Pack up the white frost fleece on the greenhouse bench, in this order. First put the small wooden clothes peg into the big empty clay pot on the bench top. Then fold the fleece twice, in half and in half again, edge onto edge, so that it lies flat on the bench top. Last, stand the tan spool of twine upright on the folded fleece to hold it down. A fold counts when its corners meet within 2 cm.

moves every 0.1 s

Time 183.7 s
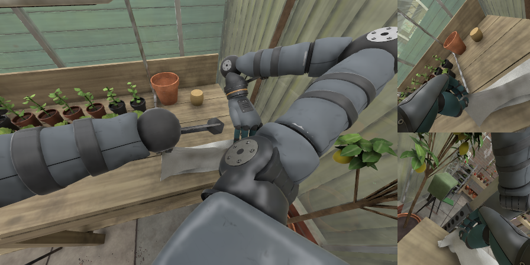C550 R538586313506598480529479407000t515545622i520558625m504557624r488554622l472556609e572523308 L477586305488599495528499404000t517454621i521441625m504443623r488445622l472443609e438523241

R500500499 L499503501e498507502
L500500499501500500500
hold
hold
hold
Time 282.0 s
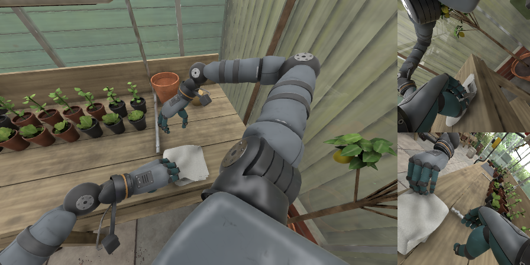C550 R478599338499600500407499464050t515515624i521579625m504579625r487580622l473582609e559538327 L478610292524587542410537474000t516457622i520440624m504443625r488442621l472444609e414574209

R505505492499501503500
R509509487499502505500
R511514483498503507500
R512517481498504508500
R511517481498504507500
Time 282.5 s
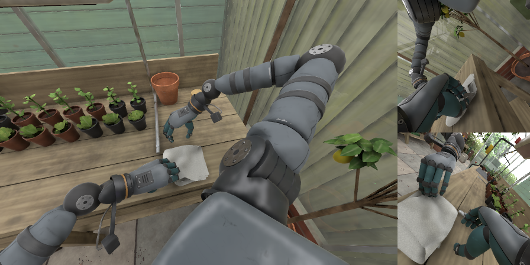C550 R482607330488599497405487470050t515514624i521579625m504579625r487580622l473582609e564532321 L478610292524587542410537474000t516457622i520440624m504443625r488442621l472444609e414574209

R509514483499502504500
R506511486500501502500
R504508488
R503506490
R502505493
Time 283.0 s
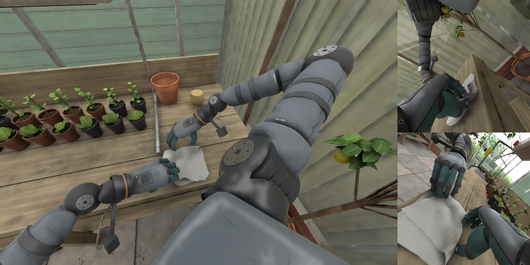C550 R485612324485599497405484472050t515514624i521579625m504579625r487580622l473582609e567532319 L478610292524587542410537474000t516457622i520440624m504443625r488442621l472444609e414574209

R502504495
R502503497
R503504499
R505503500 L501500501
R507503500499500500500 L501500502
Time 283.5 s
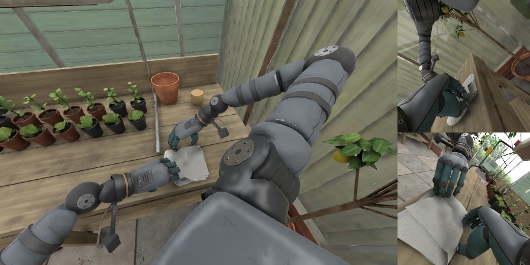C550 R486612324485599497405485472046t514518624i521579625m504579625r487580622l473582609e567532319 L478610292524587542410537474000t516457622i520440624m504443625r488442621l472444609e415574210

R509503501t502495501 L501500502
R510503502 L501500502
R509502502t502491502
R507502501t501490502 L500499501
R504500502t501489501
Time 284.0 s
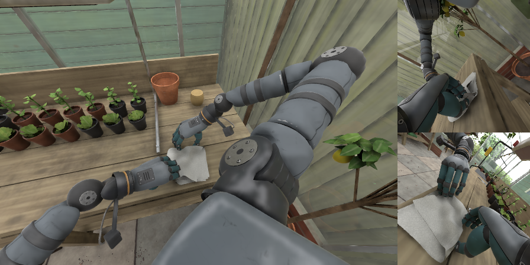C550 R490612326485599496405484472046t516519625i521580625m504579625r487580622l473582609e569532317 L478610294524587542410537474000t516457622i520440624m504443625r488442621l472444609e415574211

R502497504t500489501
R497492507500499499500t500490500
R492486511501499497500t499497500
R487482515502499495500t499504499 L500500498
R484481518502499494500
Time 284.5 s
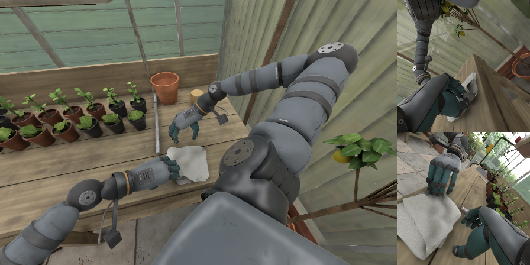C550 R486606332491600498405490470054t516511625i521580625m504579625r487580622l473582609e567531319 L478610294524587542410536474000t516457622i520440624m504443625r488442621l472444609e415574211

R484482518502498493500t499505499
R485484516502498494500
R489488512502499496500t500501500
R494492507502500497500
R497496502
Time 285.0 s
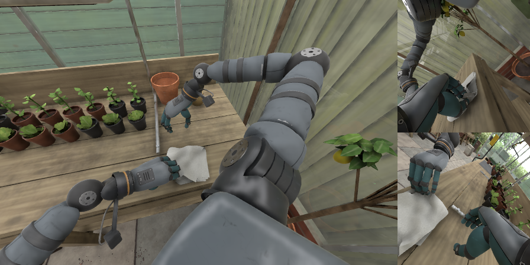C550 R480599339500600501405500468050t515514624i521580625m504579625r487580622l473582609e561535325 L478610293524587542410537474000t516457622i520440624m504443625r488442621l472444609e415574211

hold
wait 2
Lt500492497i500506498m500503498r499498500l500497500
L499499498t499508501i501495500m500492500r499489501l498489502
L497498498t499525503i501482501m500484500r500483501l499479501
L495498497t499531502i501478501m500481500r500479501l501478500
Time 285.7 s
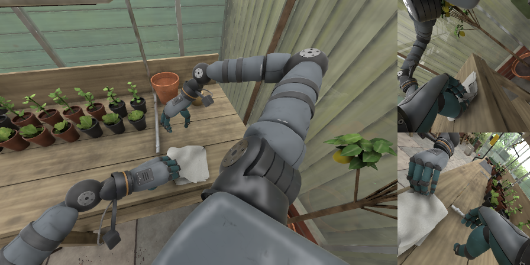C550 R480599339500600501405500468050t515514624i521580625m504579625r487580622l473582609e561535325 L477610293524587542410537475013t516464623i521435625m504436625r487433622l470434611e415574210

L494498497t499526501m500485500l501483499
L494497497t499513500i500492500m500489500r500491500l502490498
L494497497l501495499
L494497497t500501500
L494497497
